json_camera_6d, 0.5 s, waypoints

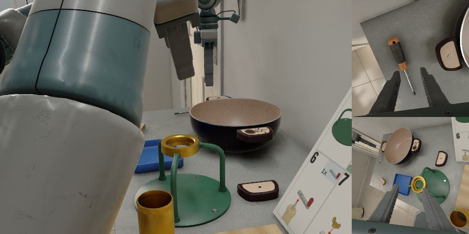R 5 -90 514, 15 45 88, 27 84 -48, 50. L 107 -119 1167, 4 95 32, -2 32 -95, 44. Base. Camera 383, -4 -95 -32
{"right": {"position": [0.005, -0.090, 0.514], "rotation": [0.951, -0.311, -0.002, 0.272, 0.836, -0.476], "gripper": 0.050}, "left": {"position": [0.107, -0.119, 1.167], "rotation": [0.999, -0.033, -0.033, -0.021, 0.317, -0.948], "gripper": 0.044}, "base": [0.000, 0.000, 0.000]}

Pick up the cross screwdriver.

{"right": {"position": [0.124, -0.165, 0.615], "rotation": [0.980, -0.103, 0.169, 0.167, 0.887, -0.430], "gripper": 0.050}, "left": {"position": [0.106, -0.100, 1.200], "rotation": [0.984, -0.094, 0.153, 0.175, 0.307, -0.935], "gripper": 0.044}, "base": [0.000, 0.000, 0.000]}
